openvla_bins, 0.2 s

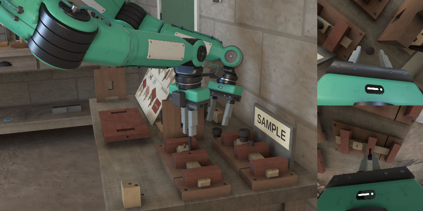R 83 66 1013, 4 95 31, 60 22 -77, 13. L 193 46 1254, -22 97 8, -65 -20 74, 56. Base. Camera 495, -4 -95 -30

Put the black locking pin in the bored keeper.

129 131 129 127 128 129 0 128 128 128 128 128 128 131 128 128 128
